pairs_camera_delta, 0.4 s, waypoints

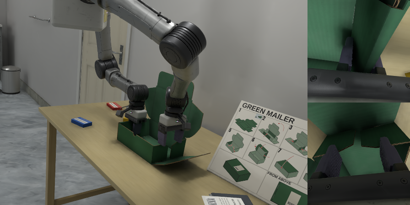R 63 145 1196, -11 96 27, -81 8 -59, 70. L -86 124 1388, -10 96 26, -61 -27 75, 21. Base. Camera 542, 11 -96 -27

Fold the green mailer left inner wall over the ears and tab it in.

R: position x=-3 y=+3 z=+1 rotation rx=+0.0 ry=+0.0 rz=+0.2 | L: position x=-2 y=+0 z=+3 rotation rx=+0.7 ry=-0.2 rz=+0.6 grip=-21
